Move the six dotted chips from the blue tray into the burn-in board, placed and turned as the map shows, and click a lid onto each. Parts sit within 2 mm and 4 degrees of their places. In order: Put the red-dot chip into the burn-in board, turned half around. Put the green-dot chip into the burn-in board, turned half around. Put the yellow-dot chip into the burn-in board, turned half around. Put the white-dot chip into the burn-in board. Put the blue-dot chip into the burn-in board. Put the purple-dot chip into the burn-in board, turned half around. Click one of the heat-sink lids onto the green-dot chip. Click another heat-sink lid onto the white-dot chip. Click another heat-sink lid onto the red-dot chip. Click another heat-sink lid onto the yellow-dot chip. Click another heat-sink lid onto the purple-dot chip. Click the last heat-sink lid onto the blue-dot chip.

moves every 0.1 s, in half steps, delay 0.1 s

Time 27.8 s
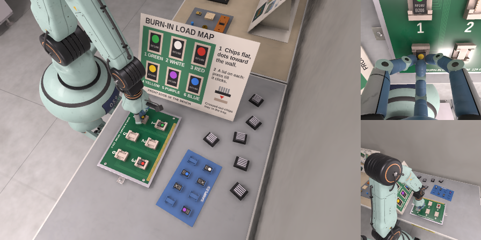C562 R449688357493600503420496440013t500483646i515509647m508496631e420551385

R500506502
hold
hold
hold
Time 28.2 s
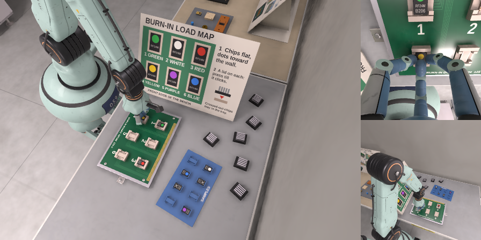C562 R449689357493600503420496440013t500483646i515509647m508496631e421552384

Rt500497499i503501500
hold
Rt500497499
Rt500495500i502502500
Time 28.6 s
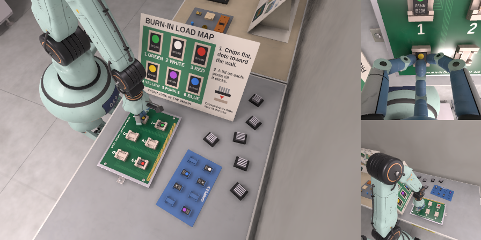C562 R449689357493600503420496440015t500481645i517509647m508496631e421552384

Rt500495501i503502500
Ri503502500
Rt500498501
hold
